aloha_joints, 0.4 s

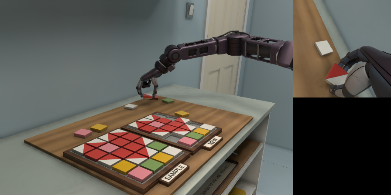R joints 104 65 -116 77 89 -42 16, 579 -409 55, 1 0 -100, 100 -2 1, 36, tips 13 14 105, 20 62 105, 5 62 105, -8 34 52, -17 33 46. Torso joints 567. Base. Camera 581 711 360, 0 -96 -27, -100 -1 4
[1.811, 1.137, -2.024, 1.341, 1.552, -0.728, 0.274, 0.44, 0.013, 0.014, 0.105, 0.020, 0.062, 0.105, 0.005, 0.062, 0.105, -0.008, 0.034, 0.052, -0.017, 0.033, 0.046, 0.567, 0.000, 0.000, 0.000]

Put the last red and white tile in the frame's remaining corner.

[1.818, 1.179, -1.989, 1.496, 1.675, -0.697, 0.002, 0.26, 0.013, 0.026, 0.103, 0.020, 0.056, 0.104, 0.005, 0.057, 0.103, -0.008, 0.034, 0.050, -0.017, 0.033, 0.044, 0.568, 0.000, 0.000, 0.000]
